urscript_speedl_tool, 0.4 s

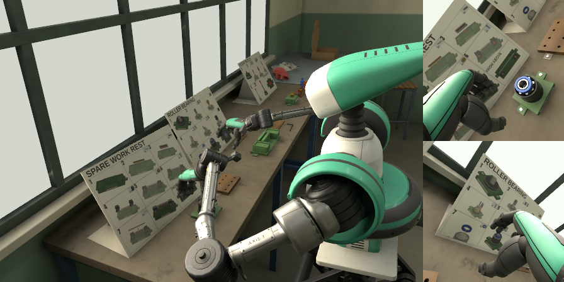R 44 635 1368, -31 91 28, -69 -42 59, 69, tips 15 4 124, 24 89 126, 7 89 125, -10 40 66, -21 39 59. L -74 666 1002, -9 100 3, 58 8 -81, 52, tips 15 -14 124, 21 -80 126, 4 -80 125, -12 -81 122, -27 -82 110. Base. Camera 782, -1 42 91, 100 3 0

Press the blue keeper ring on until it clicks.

speedl(in_tool([0.000, 0.000, 0.000, 0.00, 0.00, 0.00]), a=5) # right
rq_move(70) # right
set_thumb([0.000, 0.000, 0.000]) # right
set_index([0.000, 0.000, 0.000]) # right
set_middle([0.000, 0.000, 0.000]) # right
set_ring([0.000, 0.000, 0.000]) # right
set_little([0.000, 0.000, 0.000]) # right
speedl(in_tool([-0.197, 0.093, -0.022, 0.22, -0.18, 0.00]), a=5) # left
rq_move(117) # left
set_thumb([0.000, 0.000, 0.000]) # left
set_index([0.000, 0.000, 0.000]) # left
set_middle([0.000, 0.000, 0.000]) # left
set_ring([0.000, 0.000, 0.000]) # left
set_little([0.000, 0.000, 0.000]) # left
set_base([0.000, 0.000, 0.000])
